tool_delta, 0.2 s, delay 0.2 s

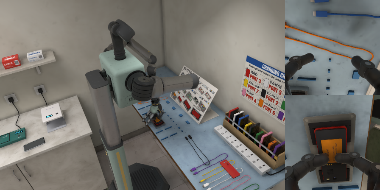R -11 1181 1296, -1 100 0, -90 -1 -43, 9, tips 0 -15 128, 23 100 132, 0 11 130, -23 101 130. L -23 1143 1586, 0 100 0, 91 0 42, 64, tips 0 42 140, 23 -103 129, 0 -39 141, -23 -103 129. Base. Camera 2066, -6 59 81, 99 10 0

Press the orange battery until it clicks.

R500500510500500500503t500499501i500503497m500502501r500501499 L500500500500500500501t500499499i500500500m500500500r500500500 B500500500
